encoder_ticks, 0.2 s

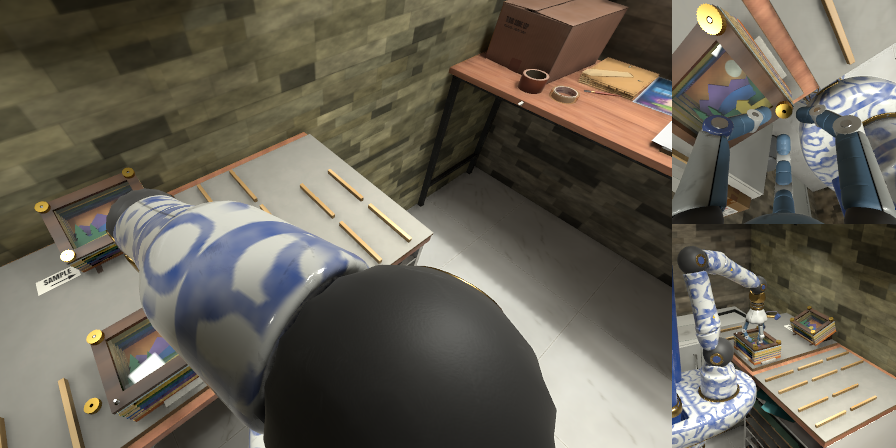R joints 33 -18 50 133 16 59 164, 299 118 145, 0 0 -100, -92 -40 0, 34, tips 0 -25 147, 21 12 146, -22 12 146. Torso joints 544. Base. Camera 0 103 664, 50 -40 -77, -63 -78 0
2421,1845,2621,3566,2232,2721,3913,34,0,-25,147,21,12,146,-22,12,146,544,0,0,2048

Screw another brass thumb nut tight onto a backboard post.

2420,1840,2616,3560,2233,2733,3911,35,0,-26,147,22,12,146,-22,12,146,544,0,0,2048
